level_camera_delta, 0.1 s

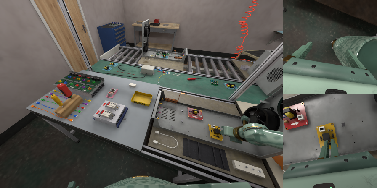R 519 595 247, 13 91 40, 95 0 -31, 8. L -328 797 -19, 9 92 37, 97 -1 -23, 110. Base. Head -2 45. Camera 1471, 0 71 71, 100 0 0

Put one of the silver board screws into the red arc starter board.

R492501553500500500496 L500500500 B500500500
